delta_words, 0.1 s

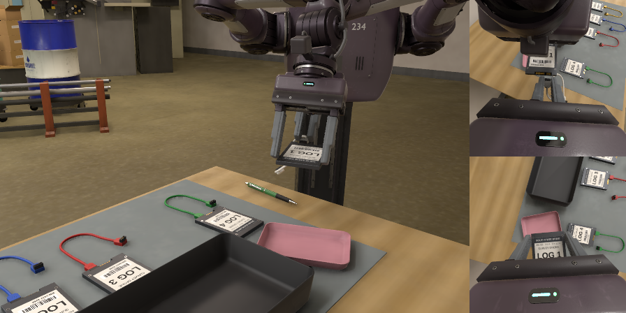R 104 226 662, -18 87 -45, -93 -1 37, 69. L 127 224 768, -23 70 -68, -93 5 37, 13. Camera 1222, 0 33 94, 100 0 0

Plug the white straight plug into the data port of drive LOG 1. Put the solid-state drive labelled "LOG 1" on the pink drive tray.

R right 0 close 10 L left 1 near 2 tipleft 1 close 13
